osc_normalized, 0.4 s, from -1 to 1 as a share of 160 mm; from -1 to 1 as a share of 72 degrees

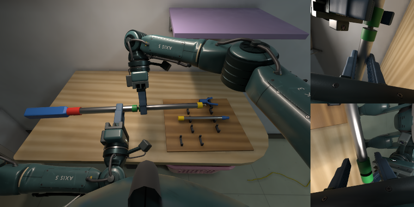R 432 18 176, -56 -5 -83, -83 0 56, 50. L 429 95 177, 99 1 17, 17 -2 -99, 21. Base. Head -3 46. Camera 110 -4 529, 70 -4 -72, -5 -100 0

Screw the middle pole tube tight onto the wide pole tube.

[-0.005, -0.194, 0.001, 0.157, -0.177, -0.023, 0.10, 0.000, 0.000, 0.000, 0.000, 0.000, 0.000, 0.99, 0.000, 0.000, 0.000, 0.000, 0.000]
